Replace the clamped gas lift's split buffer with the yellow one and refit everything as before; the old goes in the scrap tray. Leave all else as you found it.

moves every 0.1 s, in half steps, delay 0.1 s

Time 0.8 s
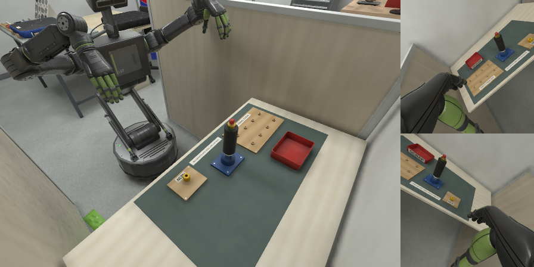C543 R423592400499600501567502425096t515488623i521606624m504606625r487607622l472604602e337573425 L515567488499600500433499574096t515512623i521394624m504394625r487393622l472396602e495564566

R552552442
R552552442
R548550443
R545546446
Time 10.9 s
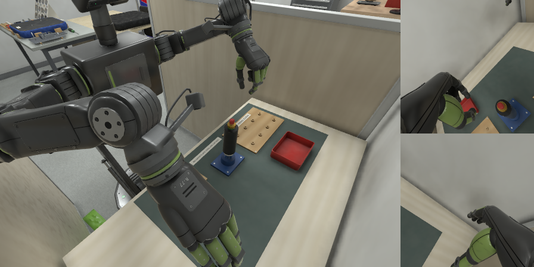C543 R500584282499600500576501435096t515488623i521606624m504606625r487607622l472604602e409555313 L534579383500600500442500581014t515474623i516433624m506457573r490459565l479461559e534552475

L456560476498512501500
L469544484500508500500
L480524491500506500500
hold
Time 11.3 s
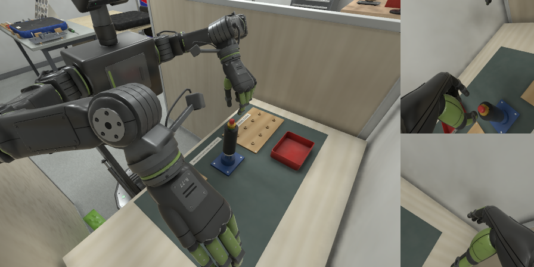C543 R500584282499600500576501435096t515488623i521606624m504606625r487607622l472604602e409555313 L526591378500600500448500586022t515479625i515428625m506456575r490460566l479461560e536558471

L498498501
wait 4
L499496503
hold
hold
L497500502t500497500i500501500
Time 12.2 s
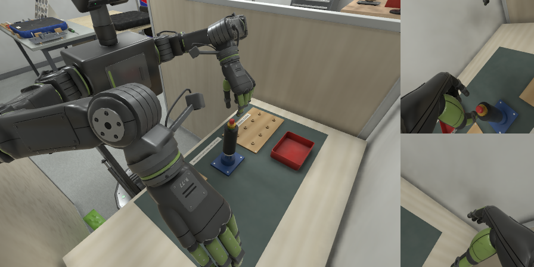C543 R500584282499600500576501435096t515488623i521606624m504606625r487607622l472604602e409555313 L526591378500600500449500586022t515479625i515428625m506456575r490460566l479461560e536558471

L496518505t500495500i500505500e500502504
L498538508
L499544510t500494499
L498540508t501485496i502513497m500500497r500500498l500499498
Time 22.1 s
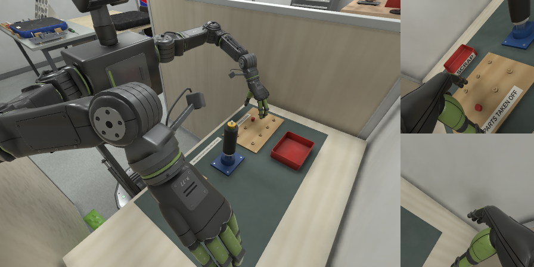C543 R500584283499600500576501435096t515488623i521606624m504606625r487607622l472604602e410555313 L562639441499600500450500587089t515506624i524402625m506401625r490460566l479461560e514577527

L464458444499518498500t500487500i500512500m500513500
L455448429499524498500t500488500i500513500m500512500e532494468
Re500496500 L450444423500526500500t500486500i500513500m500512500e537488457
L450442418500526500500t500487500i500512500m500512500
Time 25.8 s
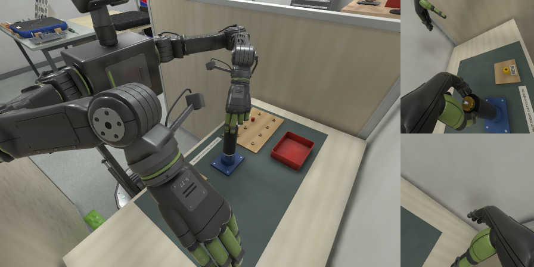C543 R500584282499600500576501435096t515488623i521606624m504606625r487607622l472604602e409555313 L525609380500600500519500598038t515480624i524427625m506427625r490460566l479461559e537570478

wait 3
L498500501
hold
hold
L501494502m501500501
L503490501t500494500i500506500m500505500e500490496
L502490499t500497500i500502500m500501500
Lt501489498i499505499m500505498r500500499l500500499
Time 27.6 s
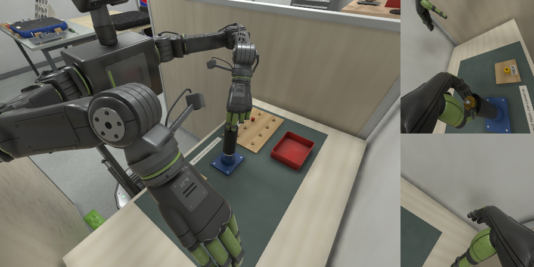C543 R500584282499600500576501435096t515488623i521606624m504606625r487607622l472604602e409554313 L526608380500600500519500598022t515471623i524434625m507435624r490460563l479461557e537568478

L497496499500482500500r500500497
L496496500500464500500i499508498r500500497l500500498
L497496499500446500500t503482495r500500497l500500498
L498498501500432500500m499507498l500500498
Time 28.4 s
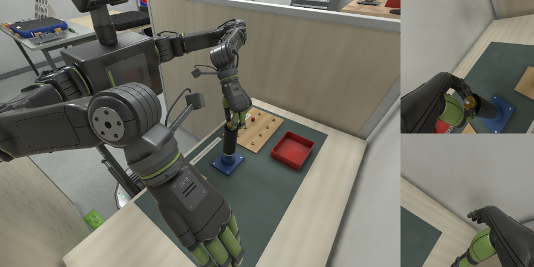C543 R500584282499600500576501435096t515488623i521606624m504606625r487607622l472604602e409554313 L526608380500600500450500587021t514471624i524435625m506435624r491459557l479460552e537562475

hold
hold
L498496501t504487496i499506498m500505498r500499499
L499496498t501495499i500502499m500502499r501500500
L507498486t500501500i500499500m500499500
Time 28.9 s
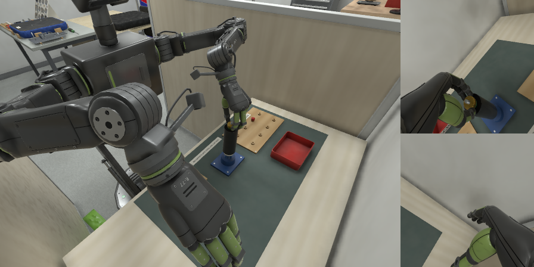C543 R500584282499600500576501435096t515488623i521606624m504606625r487607622l472604602e409554313 L526608380500600500448500585022t514472624i524435625m506435624r490458556l478459551e537562474

L513500472t500503500i500497500m500496500r500501500
L507500470t500502500i500493501m500493501
L496502472t501503499i500489501m500488501r499501504l500501504
L494502473t504499499i500490500l500501503
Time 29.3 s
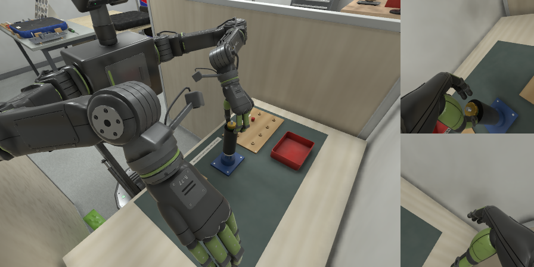C543 R500583283499600500576501435096t515488623i521606624m504606625r487607622l472604602e410554313 L527608375500600500448500586046t511489625i524429625m506429625r490459557l478459552e537562469

L502502473t505495499i500493500r500498505l500502506
L509500477t504491500r500500505
L518500484t502488500m500499500l501501504
L523500492t498487499r500502503
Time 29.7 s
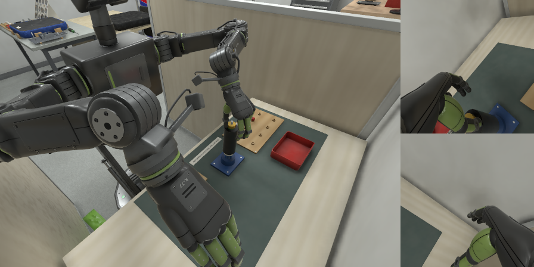C543 R500584282499600500576501435096t515488623i521606624m504606625r487607622l472604602e409554313 L528608370500600500448500585053t521491624i524422625m506422625r490459564l478461558e537562465

L528500503t495488499r500500502
L529500515t492491499l500500501
L522500524t490497500
L512502530t490503501
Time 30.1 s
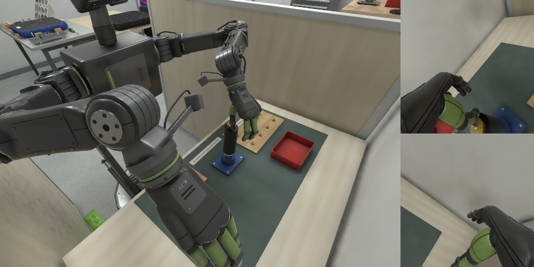C543 R500584282499600501576501435096t515488623i521606624m504606625r487607622l472604602e409554313 L533608370500600499448500585036t519473623i524422625m506422625r490460566l479461559e537563467

L501502531t491508501
L488502529t494512502
L479502523t497515502
L473500513t502516502e498492501
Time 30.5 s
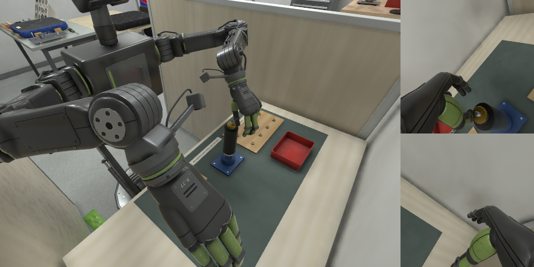C543 R500584282499600500576501435096t515488623i521606624m504606625r487607622l472604602e409554313 L532608376500600499448501585040t507477623i524422625m506422625r490460566l478461560e537563472

L471500502t505514501
L473500491t508509501
L479500482t509504501
L489498476t508499500
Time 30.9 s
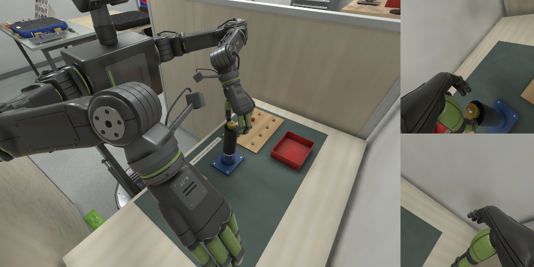C543 R500584283499600500576501435096t515488623i521606624m504606625r487607622l472604602e409554313 L527608374500600500448500586056t512493624i524422625m506422625r490460566l478461560e537562469

L499498477t506496500
L509498480t504492500
L517500486t501491500
L523498495t498489500
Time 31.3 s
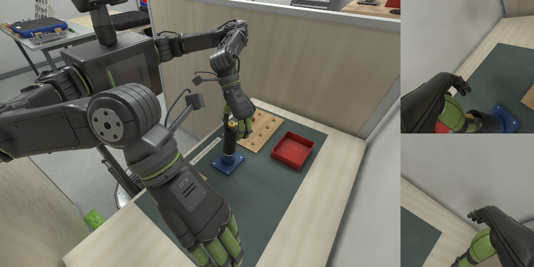C543 R500584282499600500576501435096t515488623i521606624m504606625r487607622l472604602e409554313 L528608370500600500448500586056t521493624i524422625m506422625r490460566l478461560e537562465

L527498504t495488500
R499498503 L528500513t492490499
L524500523
L515502531t488500500
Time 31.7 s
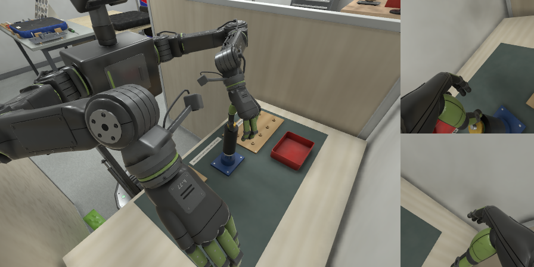C543 R500584282499600501576501435096t515488623i521606624m504606625r487607622l472604602e409554313 L532607370500600499448500585038t524475623i524422625m506422625r490460566l478461560e537562467

L504502536t486506501
L490502533t488512501
L478502526t492516502
L471502514t498517502
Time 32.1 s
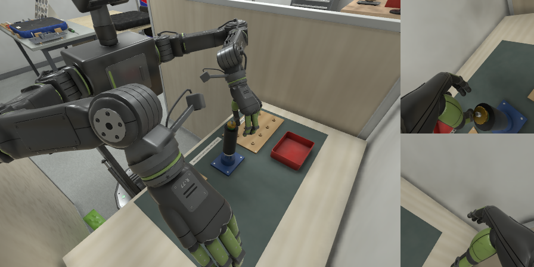C543 R500584283499600500576501435096t515488623i521606624m504606625r487607622l472604602e409554313 L532608376500600500448500585040t507477623i524422625m506422625r490460566l478461560e537563472

L472500504t502514501
L480500499t506510501
Lt508505500
Lt507501500
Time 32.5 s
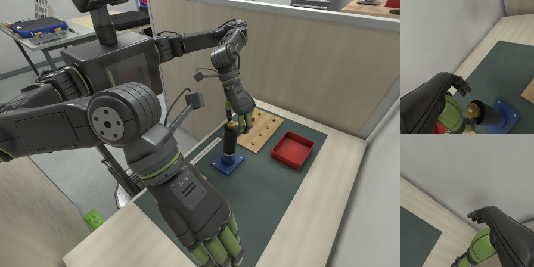C543 R500584282499600500576501435096t515488623i521606624m504606625r487607622l472604602e409554313 L528608376500600500448500586055t510492624i524422625m506422625r490460566l478461560e537563471

Lt506498500
L498498501t504496501
L493496493t503494501
L488496484t502493500e498490478
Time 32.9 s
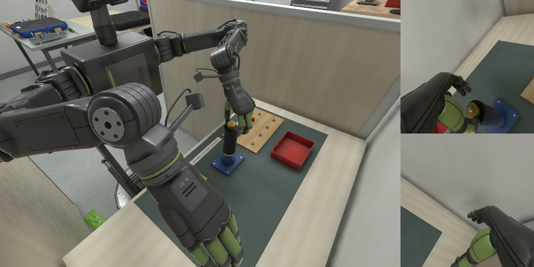C543 R500584283499600500576501435096t515488623i521606624m504606625r487607622l472604602e409554313 L528608375500600500448500586054t516491625i524422625m506422625r490460566l478461560e537563470

L490496478t502492500
L499498477t501491500
L510498479t500490500
L519498485t498490499
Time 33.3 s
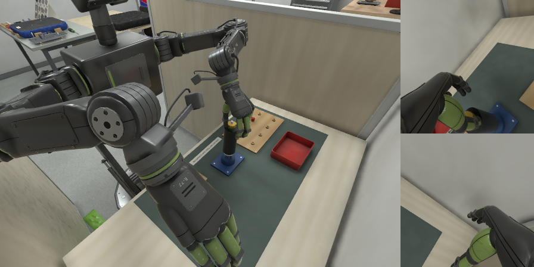C543 R500584282499600500576501435096t515488623i521606624m504606625r487607622l472604602e409554313 L527608370500600500448500586052t519489625i524422625m506422625r490460566l478461560e536561466

L525498494t496490499
L528498503t494492499
L527500516t492496499
L521502525t491500500
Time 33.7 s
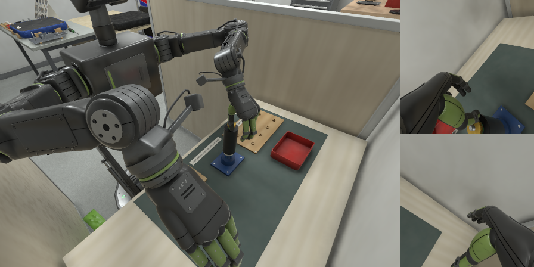C543 R500584282499600501576501435096t515488623i521606624m504606625r487607622l472604602e409554313 L532607369500600500448500585039t520476624i524422625m506422625r490460566l478461560e537562466

L510502530t491505500
L499502532t493509501
L488502529t495513501
L480500525t499516502
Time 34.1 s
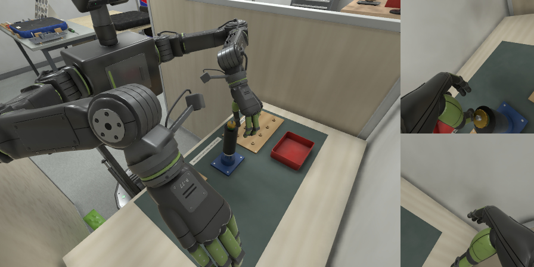C543 R500584282499600500576501435096t515488623i521606624m504606625r487607622l472604602e409554313 L533607374500600499448500585037t509474623i524422625m506422625r490460566l478461560e537563471

L473500513t503516501
L471500502t506513501
L473498491t508508501
L479498482t509503501
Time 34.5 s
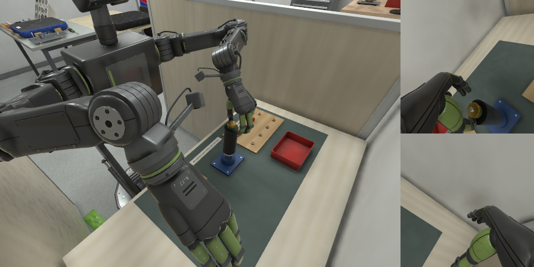C543 R500583283499600500576501435096t515488623i521606624m504606625r487607622l472604602e409554313 L528608375500600500448500586055t511492624i524422625m506422625r490460566l478461560e537562470

L490498478t506499501
L500498478t505495500e498492478
L510498482t502493500
L517498486t500492500
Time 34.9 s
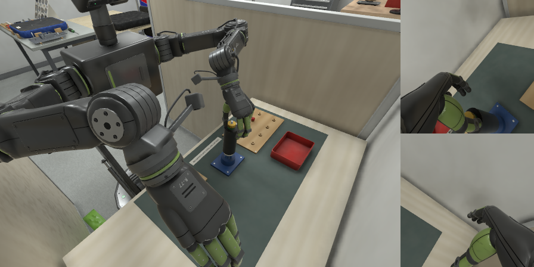C543 R500584282499600500576501435096t515488623i521606624m504606625r487607622l472604602e409554313 L527608371500600500448500586057t518494625i524422625m506422625r490460566l478461560e537562466

L522498493t498490500
L527498502t495489500
L528498513t492489499
L525500524
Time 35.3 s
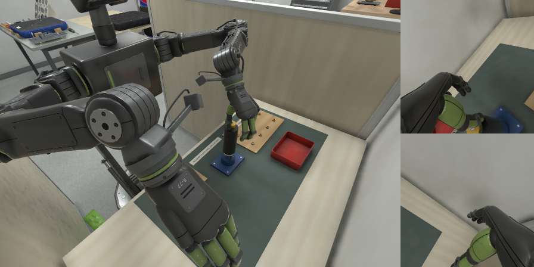C543 R499584282499600501576501435096t515488623i521606624m504606625r487607622l472604602e409554313 L531607369500600499448500585044t525481624i524422625m506422625r490460566l478461560e537562466

L515502531t487498499
L503504534t486505500
L489504531t488511501
L478502526t493515502
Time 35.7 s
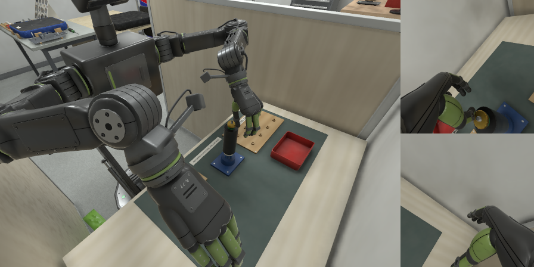C543 R500584282499600500576501435096t515488623i521606624m504606625r487607622l472604602e409554313 L533607374500600499448500585035t510472622i524422625m506422625r490460566l478461560e537562471

L472500516t498516502
L472500504t503514502
L473500491t507510501
L478500484t510506501
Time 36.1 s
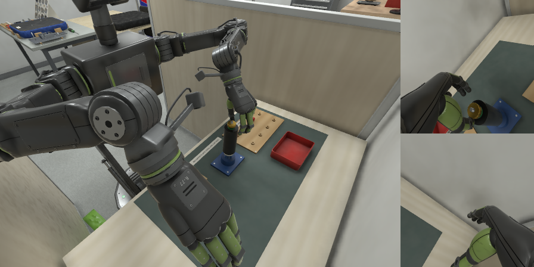C543 R500584283499600500576501435096t515488623i521606624m504606625r487607622l472604602e409554313 L528607375500600500448500586053t505490624i524422625m506422625r490460566l478461560e537562470

L488498477t511501501
L498498475t510496501
L508498478t508492501
L516498485t504488500
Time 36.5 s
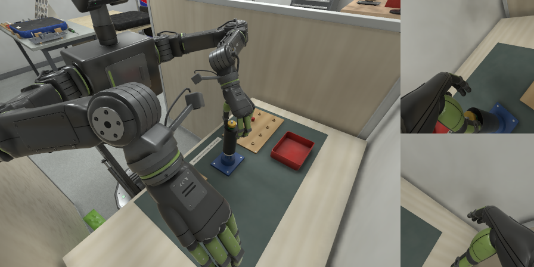C543 R500584282499600500576501435096t515488623i521606624m504606625r487607622l472604602e409554313 L527607371500600500448500586059t518497625i524422625m506422625r490460566l478461560e537562466

L523498492t501486500e499494498
L527498502t497485499e500496507
L526498514t494488499
L522500524t491493499
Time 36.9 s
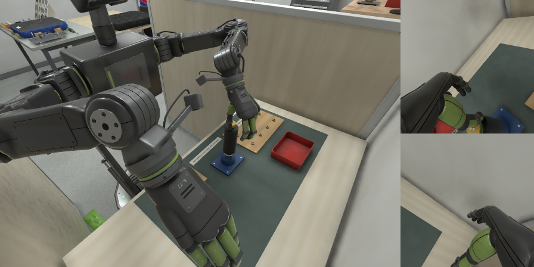C543 R500584282499600501576501435096t515488623i521606624m504606625r487607622l472604602e409554313 L531607369500600500448500585042t525480624i524422625m506422625r490460566l478461560e536561466

L512502530t489499500
L503502534t487505501
L489504531t488511502
L481504526t491516502
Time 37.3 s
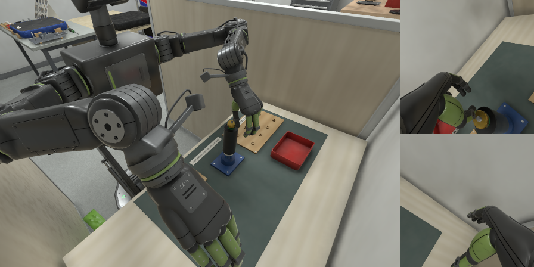C543 R500584282499600500576501435096t515488623i521606624m504606625r487607622l472604602e409554313 L533607374500600499448501585032t512470622i524422625m506422625r490460566l478461560e537562471

L472504516t497519502
L469500503t503516501
L473500491t506509501
L479500482t507504501
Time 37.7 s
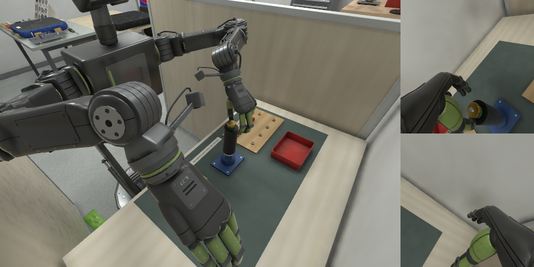C543 R500583283499600500576501435096t515488623i521606624m504606625r487607622l472604602e409554313 L528607376500600500448500586053t508490624i524422625m506422625r490460566l478461560e537562471

L491500479t506500501
L500498478t505496500
L510498482t504493500
L517498486t501491500
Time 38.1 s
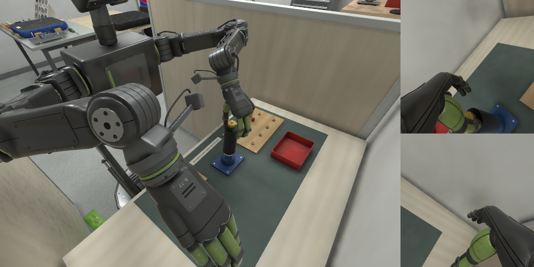C543 R500584282499600500576501435096t515488623i521606624m504606625r487607622l472604602e409554313 L527607370500600500448500586056t519493625i524422625m506422625r490460566l478461560e536562465

L525498494t497490500
L527498504t494493500
L525498517t492496499
L519500526t491500500
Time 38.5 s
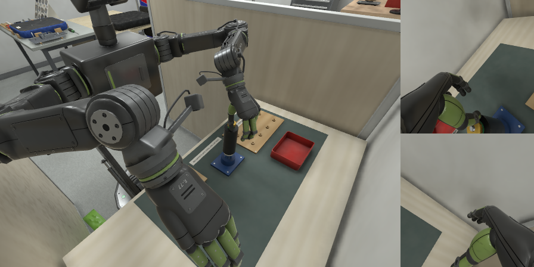C543 R500584282499600501576501435096t515488623i521606624m504606625r487607622l472604602e409554313 L532607369500600500448500585040t520477624i524422625m506422625r490460566l478461560e537562466

L511502531t491505500
L497502533t493510501
L485500529t497513501e499492520
L478500521t501513501e499492513
